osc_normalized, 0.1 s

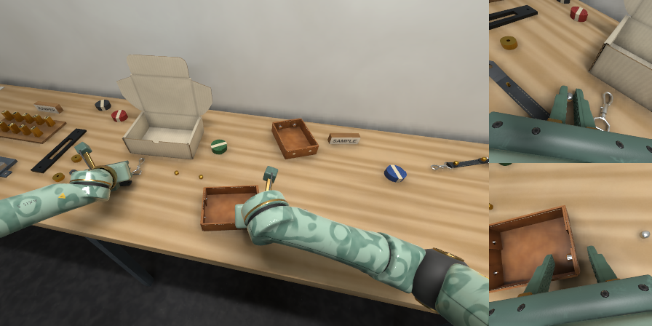R 451 -34 819, 52 2 -85, 4 -100 0, 54. L 623 395 799, 78 25 -57, 30 -95 1, 12. Base. Head 0 48. Camera 163 1 1329, 67 0 -74, 0 -100 0

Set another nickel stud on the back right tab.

[0.024, -0.028, 0.047, 0.029, -0.040, 0.014, 0.02, -0.015, -0.059, 0.051, -0.066, 0.041, 0.047, 1.00, 0.000, 0.000, 0.000, 0.000, 0.000]
